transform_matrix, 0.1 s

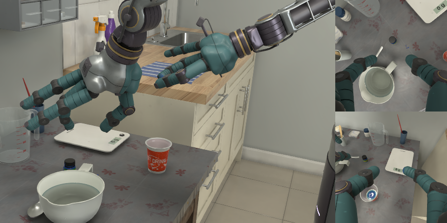R 670 -376 270, 83 24 -50, 28 -96 1, 61, tips 0 -46 232, 37 164 206, 0 44 235, -37 163 207. L 777 -98 194, 44 -12 -89, -62 -76 -20, 75, tips 0 53 232, 37 -164 207, 0 -50 234, -37 -164 206. Camera 225 861 641, 31 -89 -34, -93 -35 7
right matrix: 0.481 0.277 0.832 0.670 0.144 -0.961 0.236 -0.376 0.865 0.007 -0.502 0.270; gripper: 0.061; thumb: 0.000 -0.046 0.232; index: 0.037 0.164 0.206; middle: 0.000 0.044 0.235; ring: -0.037 0.163 0.207
left matrix: 0.654 -0.615 0.440 0.777 -0.636 -0.762 -0.120 -0.098 0.409 -0.201 -0.890 0.194; gripper: 0.075; thumb: 0.000 0.053 0.232; index: 0.037 -0.164 0.207; middle: 0.000 -0.050 0.234; ring: -0.037 -0.164 0.206

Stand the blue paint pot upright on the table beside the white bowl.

right matrix: 0.483 0.275 0.831 0.669 0.145 -0.961 0.234 -0.376 0.864 0.007 -0.504 0.269; gripper: 0.062; middle: 0.000 0.044 0.234; ring: -0.037 0.164 0.206
left matrix: 0.642 -0.610 0.464 0.770 -0.630 -0.765 -0.134 -0.095 0.437 -0.206 -0.876 0.196; thumb: 0.000 0.054 0.231; index: 0.037 -0.163 0.207
